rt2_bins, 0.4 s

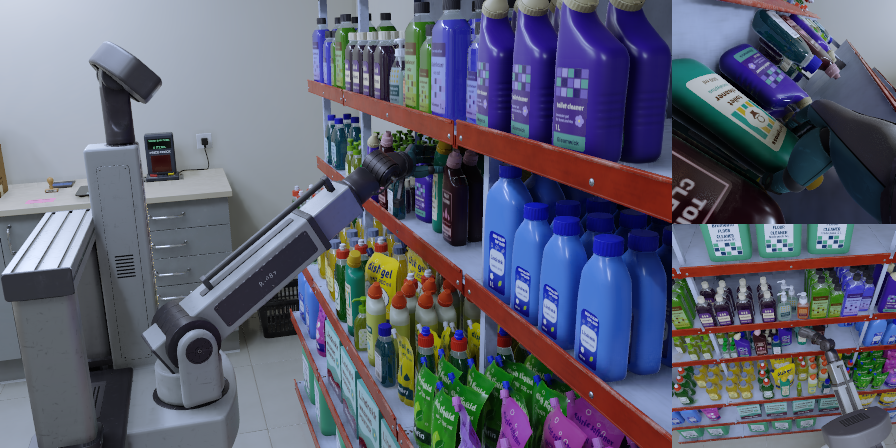R 721 249 497, 100 1 -7, -1 100 -3, 66, tips 15 6 123, 21 87 123, 4 86 123, -12 85 120, -28 79 107. Base. Camera 78 -1336 832, 21 94 -27, 97 -23 -4

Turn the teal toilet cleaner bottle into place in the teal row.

0 128 128 128 128 128 128 51 128 119 128 128 136 127 128 134 128 128 134 128 128 133 127 128 128 128
